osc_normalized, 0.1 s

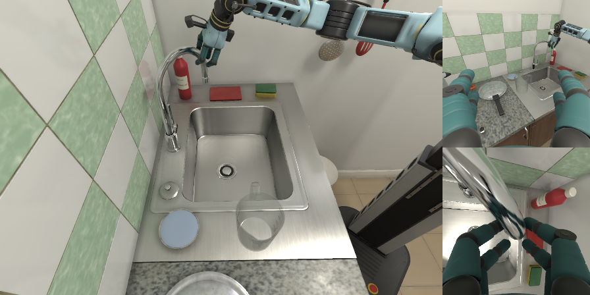R 325 -799 1197, 11 -46 -88, -63 -72 29, 18, tips 19 -18 130, 19 17 131, -19 16 131, -19 -16 131. L 437 108 1332, 30 -95 -10, -95 -30 -5, 112, tips 19 66 131, 19 -66 131, -19 -66 131, -19 66 131. Camera 778 -264 1582, -45 -46 -77, -70 72 -2

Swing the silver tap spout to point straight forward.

[0.002, 0.044, -0.001, 0.008, -0.011, -0.028, 0.93, 0.000, 0.029, -0.011, 0.000, -0.053, -0.017, 0.000, -0.054, -0.017, 0.000, 0.054, -0.017, 0.000, 0.000, 0.000, 0.000, 0.000, 0.000, -1.00, 0.000, 0.000, 0.000, 0.000, 0.000, 0.000, 0.000, 0.000, 0.000, 0.000, 0.000, 0.000]
